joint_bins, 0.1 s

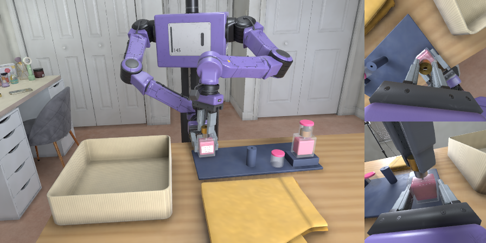R joints 63 0 69 75 -40 72 91, 567 142 39, 91 33 -25, 34 -94 0, 62. L joints 62 32 116 87 -78 -114 -127, 570 143 110, 9 -5 -99, -52 -86 0, 31. Torso joints 793. Camera 1398 271 491, -89 -23 -39, -23 97 -4

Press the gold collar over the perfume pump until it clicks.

128 128 128 128 128 128 128 141 127 128 128 128 127 129 127 0 128
